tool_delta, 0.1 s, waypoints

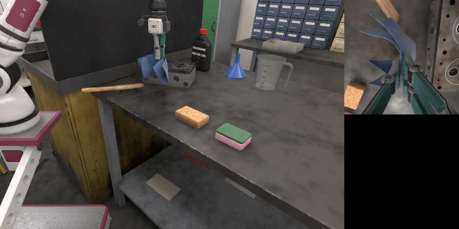R -55 250 925, 0 100 0, 32 0 95, 3. Camera 1281, 1 50 86, 100 -1 0

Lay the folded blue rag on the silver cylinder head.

R500538507500500496497
